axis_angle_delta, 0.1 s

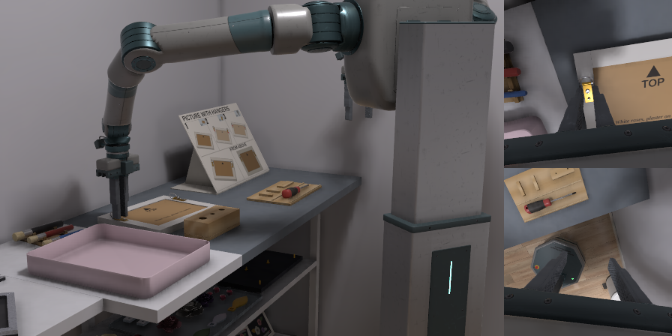R 496 -159 276, -1 -1 -100, 22 -98 0, 83. L 467 659 39, 0 0 -100, 55 -84 0, 18. Base. Camera -1403 1071 580, 89 -40 -21, -40 -91 0

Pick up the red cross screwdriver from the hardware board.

right position: 1.5 4.2 -4.1; rotation: 0.02 0.00 1.00 24.5; gripper: 4.9
left position: 0.0 0.0 -0.1
base: 0.0 0.0 0.0
